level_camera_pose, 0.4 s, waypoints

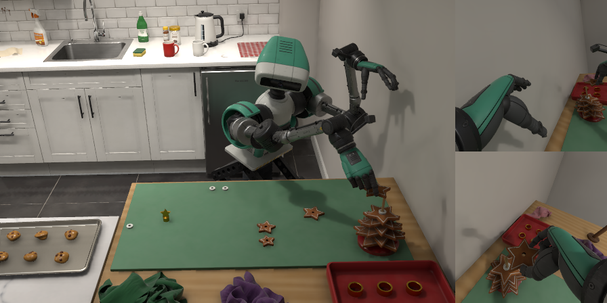R 410 843 1266, 42 91 5, 13 0 -99, 31, tips 16 14 124, 16 74 125, 7 45 63, -10 42 56, -22 42 51. L 516 702 1674, 9 77 -63, -64 53 56, 96, tips 15 12 123, 21 -106 124, 4 -106 125, -12 -107 122, -28 -104 102. Base. Camera 1093, -1 49 87, 100 3 0
R603711567542591505513500401031t500500500i500500500m500500500r500500500l500500500 L629676669509577437436553556096t500500500i500500500m500500500r500500500l500500500 B500500500

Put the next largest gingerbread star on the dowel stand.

R606711568542591505513500401016t501519497i502482496l501499500
